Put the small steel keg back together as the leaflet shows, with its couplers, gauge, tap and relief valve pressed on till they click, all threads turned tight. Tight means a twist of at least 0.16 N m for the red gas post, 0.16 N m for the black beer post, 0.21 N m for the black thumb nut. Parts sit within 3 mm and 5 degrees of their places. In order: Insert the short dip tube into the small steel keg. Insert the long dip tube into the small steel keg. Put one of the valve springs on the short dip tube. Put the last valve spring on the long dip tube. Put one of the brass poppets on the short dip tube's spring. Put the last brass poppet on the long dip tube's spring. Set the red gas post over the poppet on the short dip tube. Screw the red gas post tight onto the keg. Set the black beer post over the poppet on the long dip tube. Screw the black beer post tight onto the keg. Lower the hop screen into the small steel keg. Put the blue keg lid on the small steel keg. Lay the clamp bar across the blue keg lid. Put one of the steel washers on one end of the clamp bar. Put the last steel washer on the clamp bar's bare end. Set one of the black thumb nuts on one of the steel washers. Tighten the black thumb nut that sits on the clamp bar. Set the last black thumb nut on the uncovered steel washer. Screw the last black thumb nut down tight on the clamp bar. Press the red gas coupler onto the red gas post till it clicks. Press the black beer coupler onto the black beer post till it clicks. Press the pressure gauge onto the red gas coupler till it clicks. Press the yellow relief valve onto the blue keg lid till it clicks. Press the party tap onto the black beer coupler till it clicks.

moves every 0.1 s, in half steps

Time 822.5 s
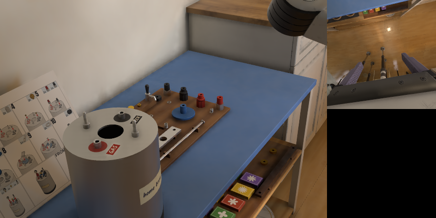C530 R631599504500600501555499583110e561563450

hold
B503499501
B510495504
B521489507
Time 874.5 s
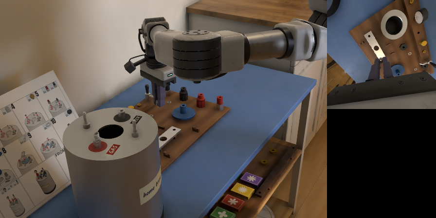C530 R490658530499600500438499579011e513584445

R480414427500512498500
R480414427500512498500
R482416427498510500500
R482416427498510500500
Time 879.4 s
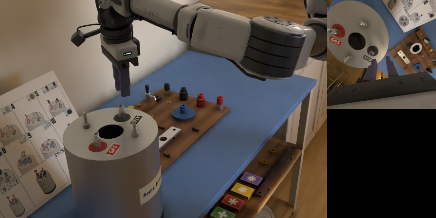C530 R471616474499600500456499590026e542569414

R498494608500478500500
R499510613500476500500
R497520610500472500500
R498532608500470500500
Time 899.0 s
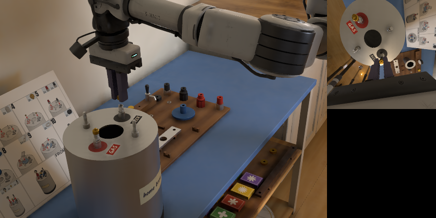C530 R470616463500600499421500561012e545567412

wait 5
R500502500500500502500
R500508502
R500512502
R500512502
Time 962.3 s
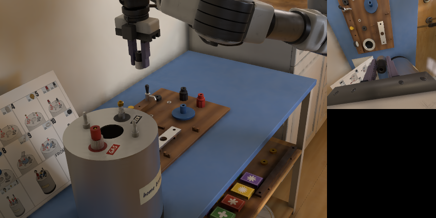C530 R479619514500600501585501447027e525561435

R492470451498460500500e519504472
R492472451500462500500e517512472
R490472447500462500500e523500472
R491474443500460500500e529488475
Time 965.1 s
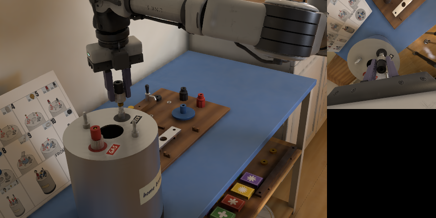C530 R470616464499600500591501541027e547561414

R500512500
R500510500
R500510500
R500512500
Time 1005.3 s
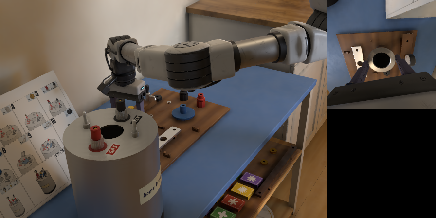C530 R466671530500600499410500543073e509593453

R500500500500500500460
R500500500500500500490
R500500500500500500490
R500500500500500500490
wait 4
R500480498
R500458498
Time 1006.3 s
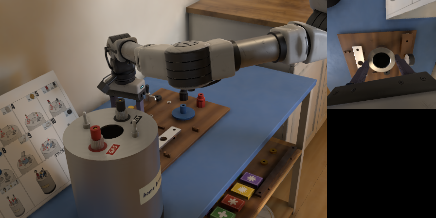C530 R466669530500600499410500543073e510592453

R499430492500502500500
R500412484500506500500
R499398476500508500500
R500396468500512500500
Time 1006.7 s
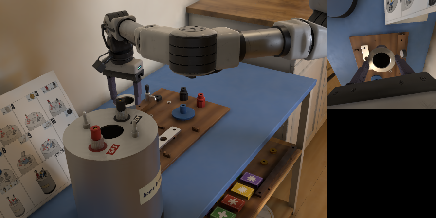C530 R466650526500600500412500547073e511583449

R500396464500514500500
R500398462500514500500
R500398462500514498500
R498398462500514498500
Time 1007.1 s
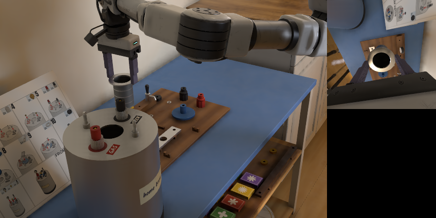C530 R466629518500600500417500556073e516573443

R498396462498514500500
R499398460498514500500
R499400456500516500500
R500406448500516500500
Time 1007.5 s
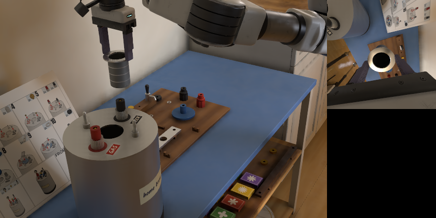C530 R466608509499600500424500565073e521564439

R499414436500516500500
R501426422500516500500
R501444407500516500500
R500462399498516500500
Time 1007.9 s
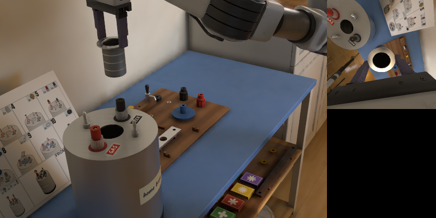C530 R466594492499600500432499573073e528558432

R500480393498514498500
R500492391500514498500
R501500389500514500500
R500502391500514500500
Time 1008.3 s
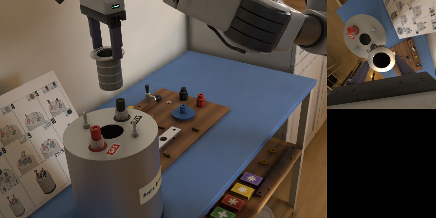C530 R465592470499600500440500580073e536560422

R500504395500512500500
R499512401500510500500e538504468
R501530426498508500500e537496474
R502548452498506500500e527506479
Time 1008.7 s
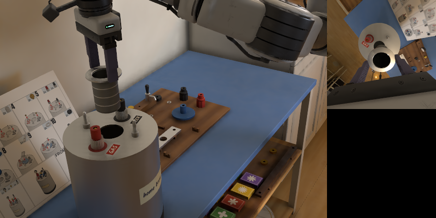C530 R465596452500600500446500584073e544562415

R500554480
R501550494
R500534500
R500522500
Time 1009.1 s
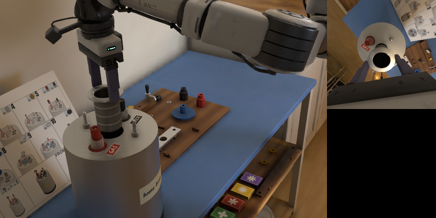C530 R465605450500600499446500584073e546566412

R500510500
hold
hold
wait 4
R500506500
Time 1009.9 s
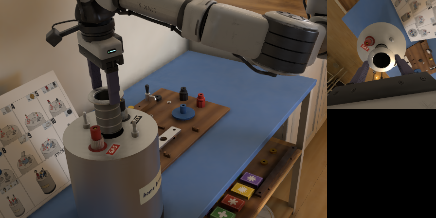C530 R465606450500600500446500584073e546566412

R500514500
R500520500
R500524500
R500538500
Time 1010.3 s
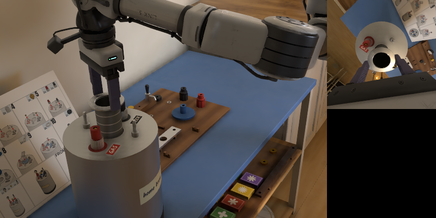C530 R465611450500600499446500584073e546568411

R500554500
R500560500
R500560500
R502552500
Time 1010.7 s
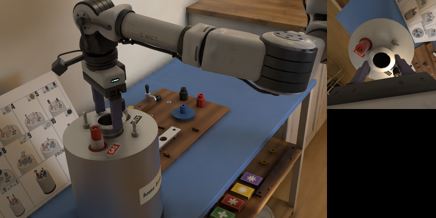C530 R465623450500600499446500584073e546574410

R502544498
R500528500
R500518500
R500508500
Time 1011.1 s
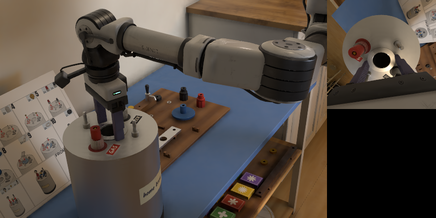C530 R465629450500600499446500584073e546577409

hold
hold
R500502500500500500510
R500502500500500500509
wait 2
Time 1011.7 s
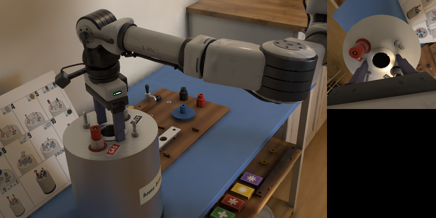C530 R465629450499600500446500584082e546577409

hold
hold
R500492500
R500472500
R500446504
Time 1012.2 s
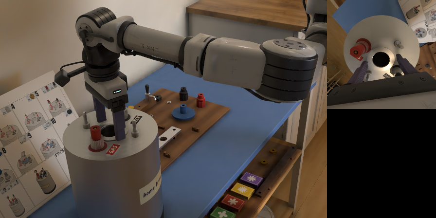C530 R465626450500600500446500584082e546576409

R503422512
R514424538
R526450569
R533478594
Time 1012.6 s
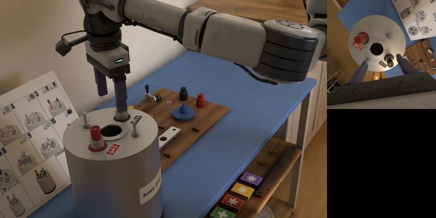C530 R468613457499600500446500584082e545569411

R536492603
R538498605
R538500605
R536504605
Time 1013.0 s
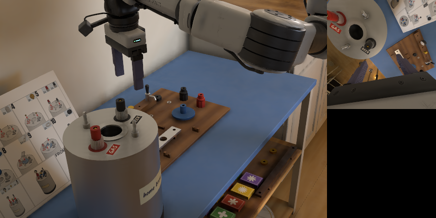C530 R476612479499600499446500584082e540566416

R536512603
R536520603
R537530601500498500500
R535540597
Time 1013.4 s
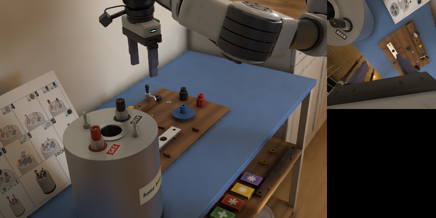C530 R484616500499600499446500584082e532565424

R534550592
R532556588
R533564584
R531568582
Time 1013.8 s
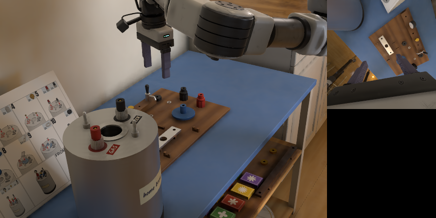C530 R491627519499600499446501584082e523568434

R531570582
R529570580502498500500
R529570580
R529570580
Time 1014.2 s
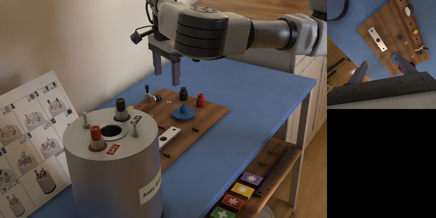C530 R498642535500600499445500583082e514574447

R529570582
R529570580
R529568580500498500500
R528568576
